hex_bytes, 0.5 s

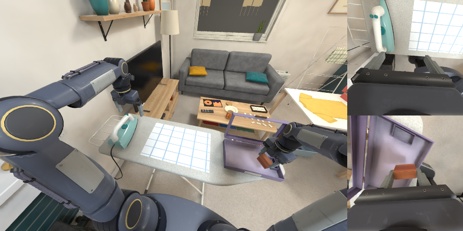R 477 575 272, -1 100 0, 22 0 -97, 59. L -219 395 440, 0 100 0, 96 0 -26, 110. Base. Camera 1553, 0 69 72, 100 0 0

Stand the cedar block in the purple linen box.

B5E80B80D805803C7D8E98008047FE800800800000800800800
